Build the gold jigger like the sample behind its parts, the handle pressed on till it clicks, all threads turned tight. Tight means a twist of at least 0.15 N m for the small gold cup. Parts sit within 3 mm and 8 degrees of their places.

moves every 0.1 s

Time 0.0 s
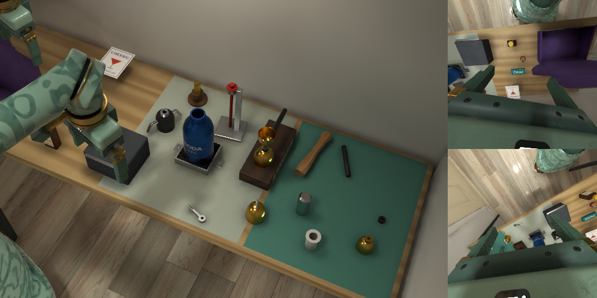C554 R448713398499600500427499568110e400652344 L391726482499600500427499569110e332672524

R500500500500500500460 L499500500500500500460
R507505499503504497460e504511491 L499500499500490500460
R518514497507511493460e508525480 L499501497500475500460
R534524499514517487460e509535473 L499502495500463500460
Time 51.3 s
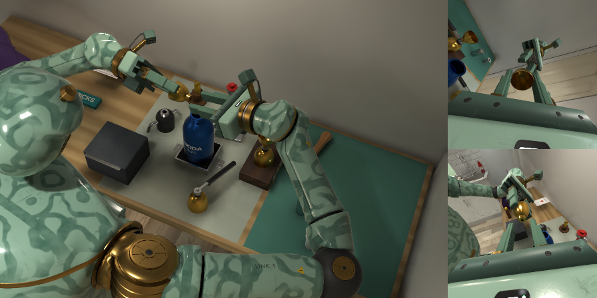C554 R492722441423535554557500582034e552718343 L484723448583503445476412460041e370749474

R520513477500503500500 L508521487490490529500e500472514
R510532479500505500500 L508525485488488535500
R503547481500506500500 L508527485487485538500
R501552481500506500500 L508528484488483539500
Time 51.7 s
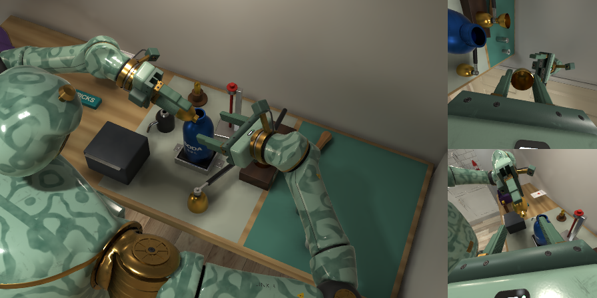C554 R498732433426534558561500579068e550721329 L487733443583531455520406472041e374736480

R500554480500507500500 L507529483488481538500
R500555479500507500500 L507529483489478537500
R499553480499506500500e494505479 L506528484491475536500
R500553480499506499500e493507483 L505527484493472534500
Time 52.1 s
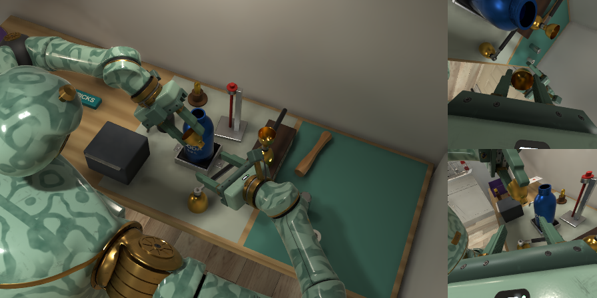C554 R498758424433534566570500571068e547725318 L490747435563572472576436506041e392725481

R500553480500507499500e492511484 L505526483494470533500
R500551480500507499500 L505525483497469531500
R500544483499505500500 L504525484499467530500
R500532488499504500500 L503524484501466529500
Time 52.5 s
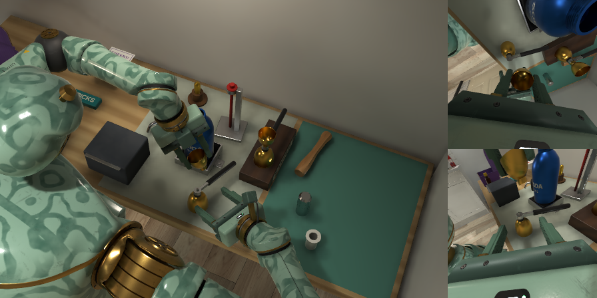C554 R498780416439534572576500564068e543731312 L493759428531595491584477549041e416717473

R500518493 L502521485502470526500
R500507496500501499500 L501516487502475521500
R500501499 L500510490501483514500
L500504495501492506500
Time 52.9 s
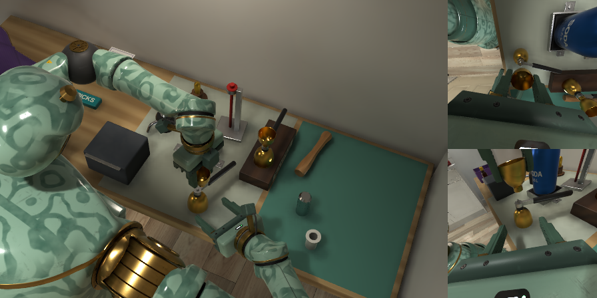C554 R498785414441534573578500563068e542733310 L493766422501600500564500577041e431713461

hold
R499499500
hold
R496501504 L498501500
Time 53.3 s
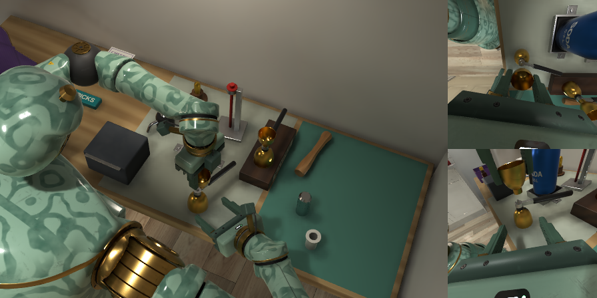C554 R498785414441535573578500563068e542733310 L493767422500600500563500578041e432713460

R489504513 L496504501
R483506519 L495506502
R483507520 L494506502
R485507518 L495504501
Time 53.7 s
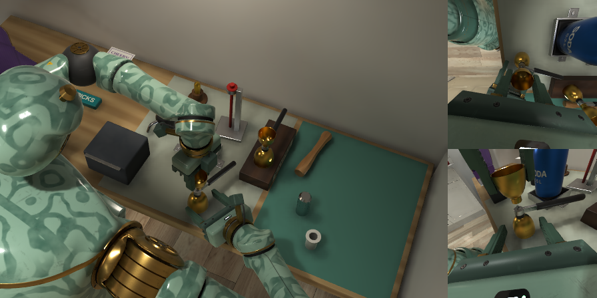C554 R491788422441534573578500563068e542738317 L491769423500600500563500578041e430715462

R487507516 L497502500
R490505512 L499500500
R495503506
hold
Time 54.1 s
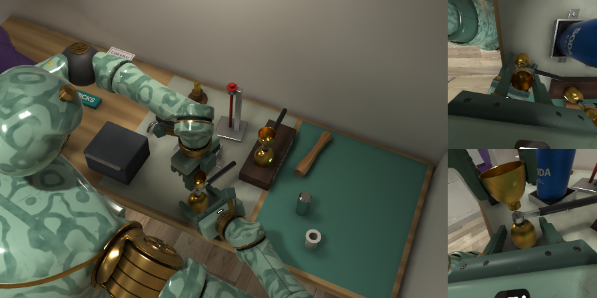C554 R488790427441535573578500563068e542741323 L491770423500600500563500578041e430715462

hold
R500499499500500500460
R500499499500500500460
R499499500500500500460
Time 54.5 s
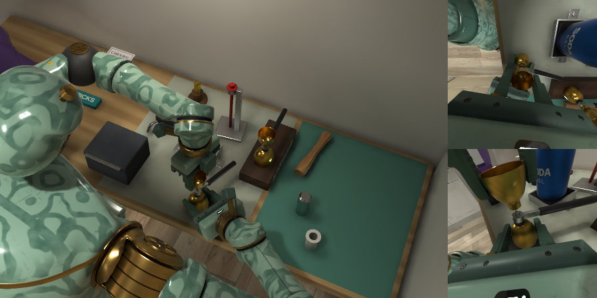C554 R488790426441535573578500563047e542741323 L491770423500600500563500578041e430715462

R499499500500500500490
R500499500500500500490
R500499500500500500490
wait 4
L499502500
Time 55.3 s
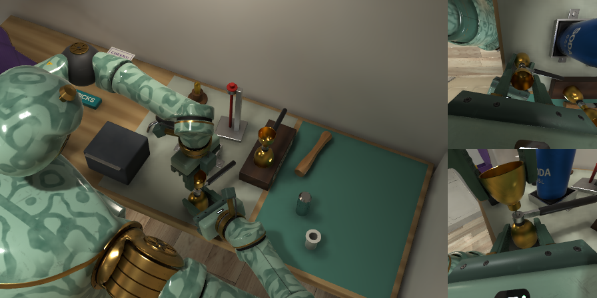C554 R488790427441535573578500563047e543741324 L491770423500600500563500578041e430715462

L498505500
L498506500
L499505499
L500504499
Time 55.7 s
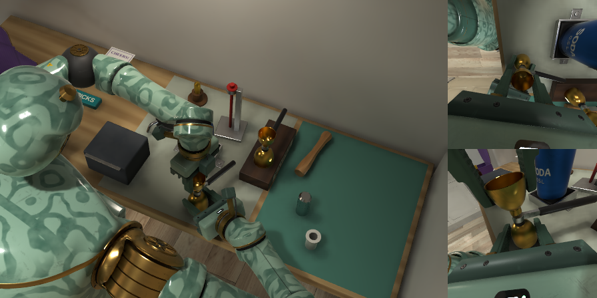C554 R488790427441535573578500563047e543741324 L491772423500600500563500578041e429717462

L500504500
hold
L499502500500500500500
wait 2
L500501500
L500501500500504500500
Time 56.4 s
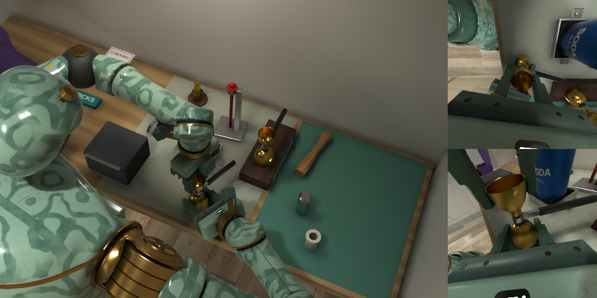C554 R488790427441535573578500563046e543741324 L491772423500600500563500578041e429717462

L500500500500522500500
L499500500500542500500
L499500500500552500500
L499500500501554500500
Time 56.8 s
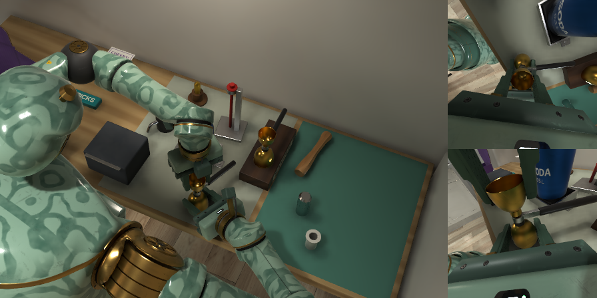C554 R488790427441535573578501563046e543741324 L491772423500600500593500536041e430713462

L500500499501553500500
L500500499500553500500
L500500500500554500500
L499500500500553500500
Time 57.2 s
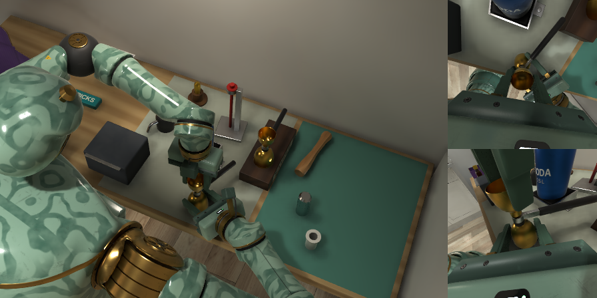C554 R488790427441535573578500563046e543741324 L491773423500600500590500456041e430707462

L499500500500552500500
L499500500500552500500
L500500500500553499500
L500500500500554499500
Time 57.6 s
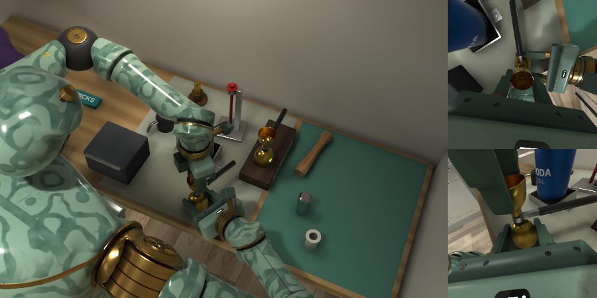C554 R488790427441535573578500563046e543741324 L491773423500600500531500405041e431703462

L500499499501553500500
L500499499501554500500
L500499499500553500500
L499499500500553500500
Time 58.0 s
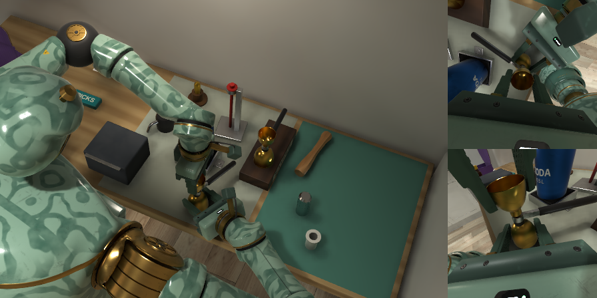C554 R488789426441535573578501563046e543741324 L491773423500600500453500412041e431699460

L499499500500553500500e499496500
L500499500500553500500
L500499499500554500500
L499499499500553500500
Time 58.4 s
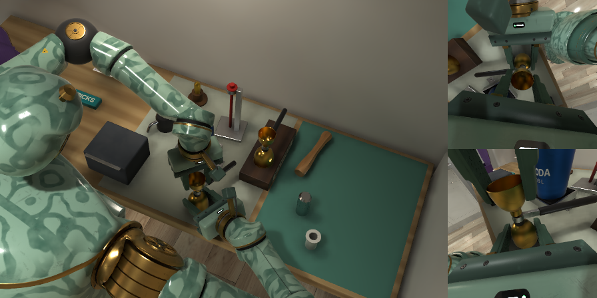C554 R488789427441534573578501563046e542741324 L491773423501600500404501473041e431696460

L499499500500552501500
L499499500500552501500
L500499500500553500500
L500499500501554500500
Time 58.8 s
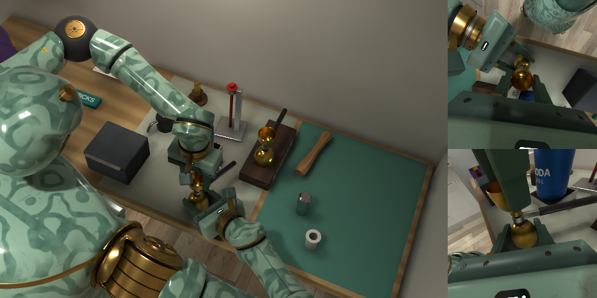C554 R488789427441534573578501563046e542741324 L491773423500600499413501550041e432694459

L500499500501554500500
R499500499 L500499500501550500500
L500499500501531500500
L500499500500511500500
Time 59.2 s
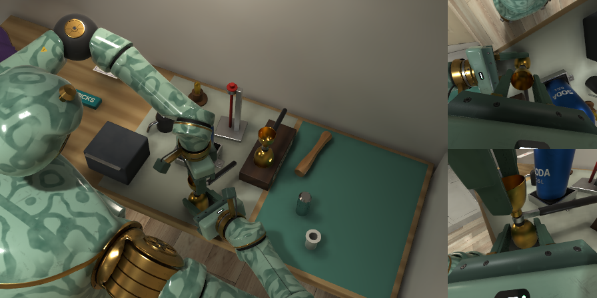C554 R488789427441534573578501562046e542741323 L491773423500600500463500593041e432692458

hold
hold
L500498500501500500513
hold
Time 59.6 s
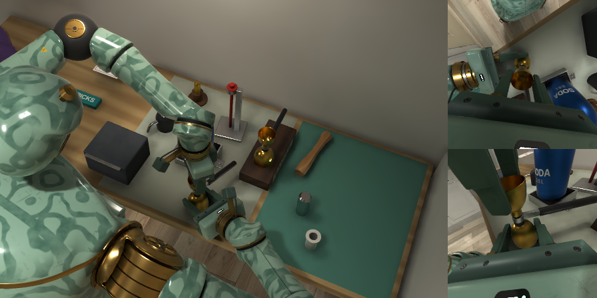C554 R488789427441534573578501563046e542741323 L491773423500600500465500594041e432692458

hold
L500499500
hold
hold
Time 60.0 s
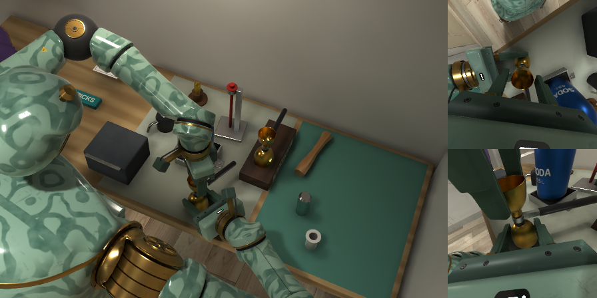C554 R488790426441534573578500563046e542741323 L491773423500600500464500593054e432692458

L499499499500496500500
L499500500500477500500
L500500500500458500500
L500500500499449500500
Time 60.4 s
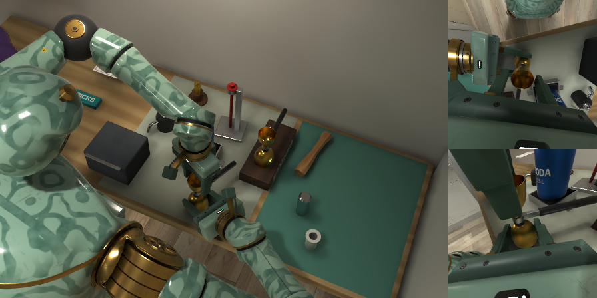C554 R488790426441534573578501563046e542741323 L491773423500600500429500571054e432693458

L499500499499446500500e498507504
L499500500500446500500
L500499500500447500500
L500499500500447500500
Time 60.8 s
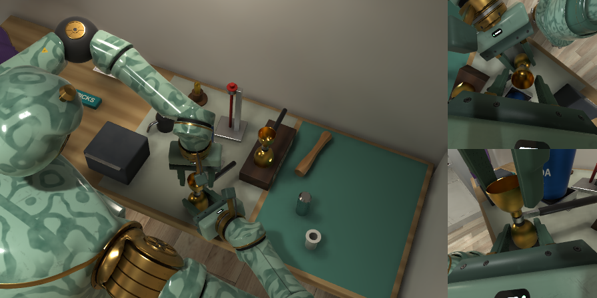C554 R488790426441534573578500563046e543741323 L491772423500600500400500497054e432695459

L499500500500447500500
L499500500500446500500
L500500499499447500500e498510504
L500499499500447500500
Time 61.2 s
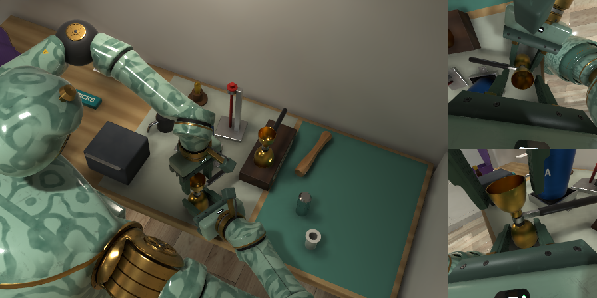C554 R488790426441534573578500563046e543741324 L491773423500600500433499426054e431698460

L499500500500446500500
L499499500500447500500
L499500500500447500500
L500500500500447500500
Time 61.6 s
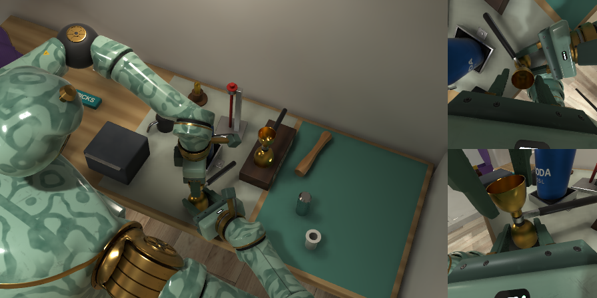C554 R488790426441535573578500563046e543741324 L491773423500600500497500400054e431701461

L500500500500447500500
L499500499500446500500e498512502
L500500499500447500500
L500500500500447500500
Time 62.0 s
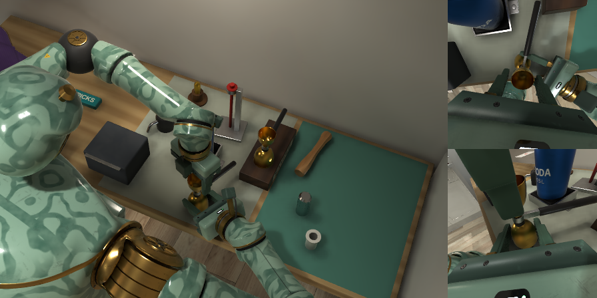C554 R488790426441535573578500563046e542741323 L491773423500600500577500436054e430705462

L499500500500446500500
L499500500500447500500
L500499500500447500500
L500500500500447500500
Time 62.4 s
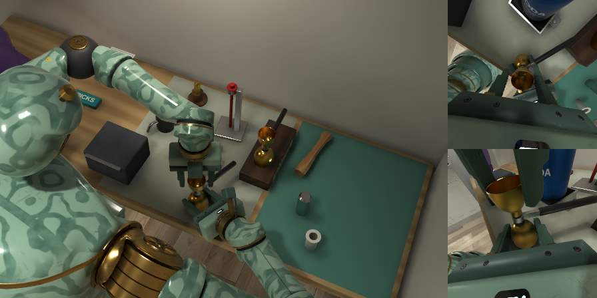C554 R488790426441535573578500563046e542741323 L491772423500600500599500511054e430710462

L499500500500447500500
L499500500500447500500
L499500499500450500500
L500500499500469500500
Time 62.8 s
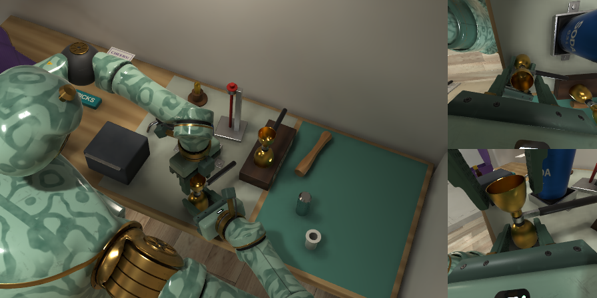C554 R488790426441535573578500563046e542741323 L491773423500600500566500575054e429715462

hold
L500499500
L499499500500500500483
hold
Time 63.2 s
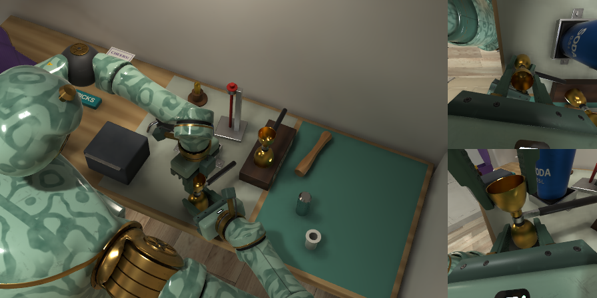C554 R488790426441535573578500563046e542741323 L491773423500600500562500578042e429716462

hold
L500499500500501500493
L500499500500504500500
L500499500500522500504
L500499499500542500500e500493501
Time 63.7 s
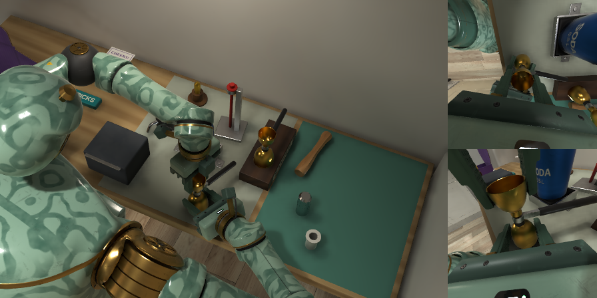C554 R488790426441535573578501563046e542741324 L491773423500600500573500568041e430714462

L500499499500552500500
L499499499500553500500
L499499500500553500500
L499499500500553500500
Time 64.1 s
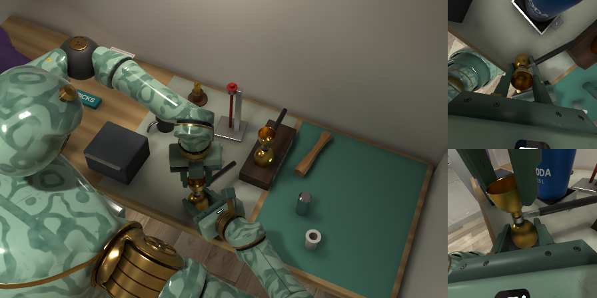C554 R488789426441535573578500563046e543741324 L491773423500600500600500496041e430710462

L500499500500553500500
L500499500500553500500
L500499500500553500500
L499499500501554499500
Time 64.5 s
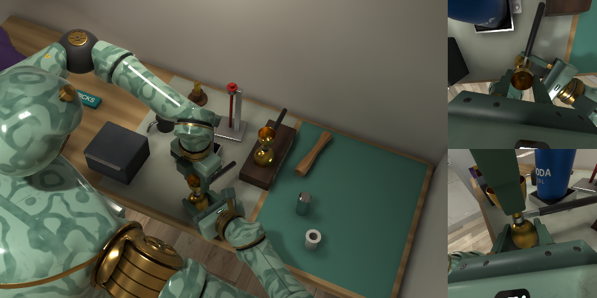C554 R488789426441535573578500563046e543741324 L491773423500600500566500425041e431705462

L499498500501554499500
L499498499500552500500
L500499499500553500500
L500498500500554500500
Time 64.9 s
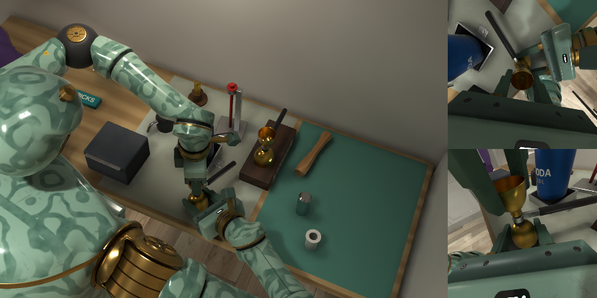C554 R488789427441535573578500563046e543741324 L491773423500600500492500400041e431700461

L500498500501554500500
L500498500501554500500
L499498499500553500500
L500498500500553500500
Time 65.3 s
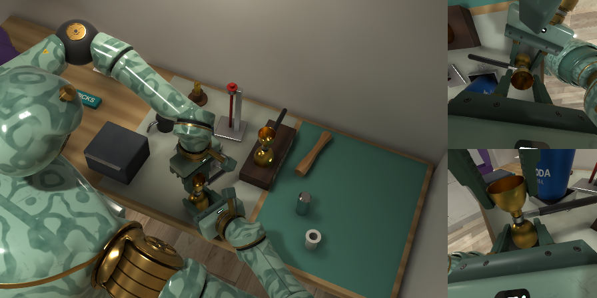C554 R488789427441534573578500563046e542741323 L491773423500600500422500437041e432697460

L500498500500553500500
L500498500500553500500
L500498500500554500500
L500498500500554499500
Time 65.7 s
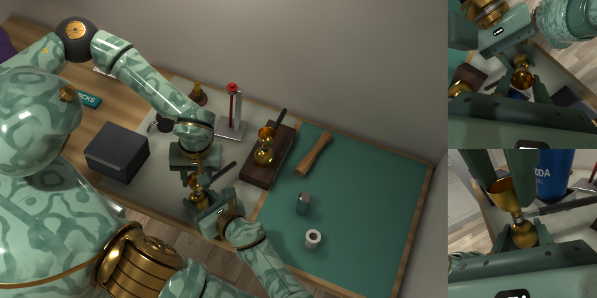C554 R488789427441534573578501562046e542741323 L491773423500600500401500512041e432694459

L500498500501553499500
L500498500501554500500
L500498499501553500500
L500499499500549500500
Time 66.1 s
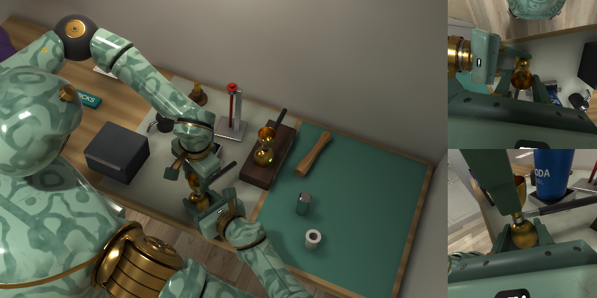C554 R488789427441534573578501562046e542741323 L491773423500600500440500580041e432692458

L500498499500531500500
L500498500
L500498500500502499500
hold
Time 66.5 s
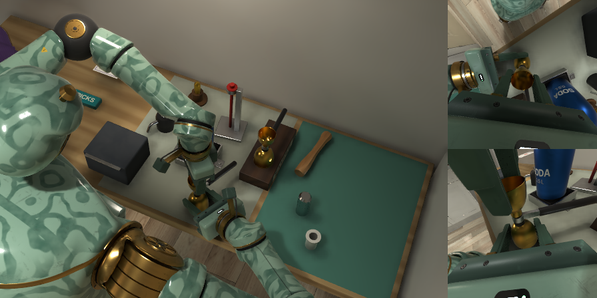C554 R488789426441534573578501562046e543741323 L491773423500600500464500593041e432692458

L500498500500500500513
hold
hold
hold
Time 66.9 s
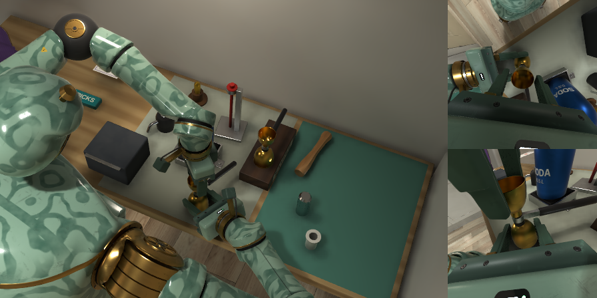C554 R488789426441534573578500563046e542741323 L491772423500600500464500593054e432691458

L499500500500496500500
L499500500500478500500e499506503
L499500500499458500500
L499500499499449500500
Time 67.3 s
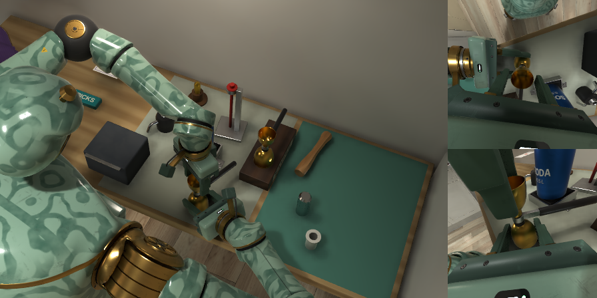C554 R488789426441534573578500563046e543741323 L491773423500600500436500577054e432693459

L500500499500447500500
L500499499500447500500
L500499500500446500500
L499500500500447500500
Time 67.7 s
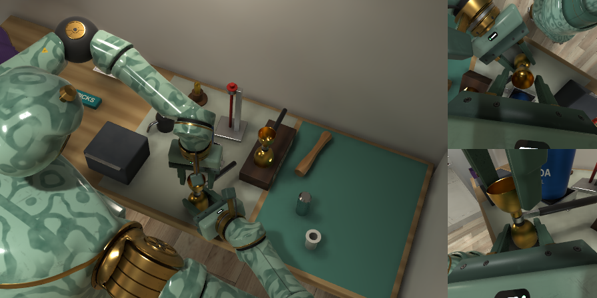C554 R488789426441534573578500563046e543741323 L491772423500600500400500507054e432695459

L499500500500447500500
L499500500500446500500
L500500500500447500500
L500499500500448499500
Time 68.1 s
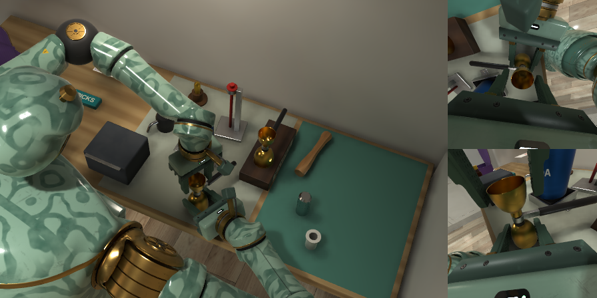C554 R488789426441534573578500563046e543741323 L491773423500600500426500433054e432697460

L499499500500447499500
L499500500499446500500e499512503
L500500499499447500500
L500500500500447500500
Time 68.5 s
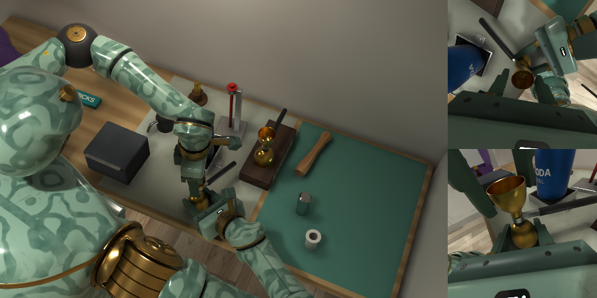C554 R488789426441534573578500563046e543741323 L491773423500600500497500400054e431701461

L499500500500447500500
L499500500500448500500
L499499499500447500500
L499500500500447500500
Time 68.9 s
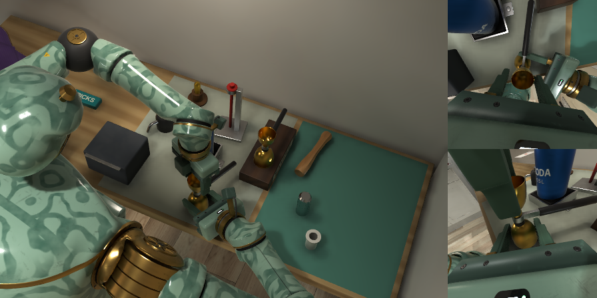C554 R488789426441534573578501563046e543741323 L491772423500600500562500422054e430705462

L500500500500447500500
L500500500500447500500
L499500499499447500500
L499500500499447500500
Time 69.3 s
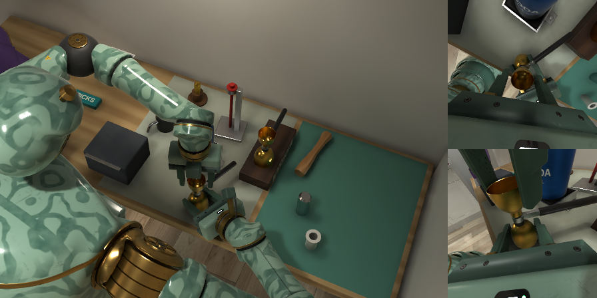C554 R488789426441534573578500563046e543741323 L491773423500600500600500501054e430709462

L500500500500447500500e500515499
L500500499500447501500
L499500499500450500500
L499499500500469500500
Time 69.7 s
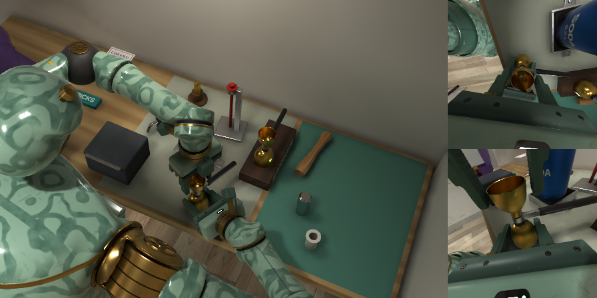C554 R488789426441534573578500563046e543741323 L491773423500600500570500571054e430715462

hold
L500500500500499500500
L500500500500500500483
hold
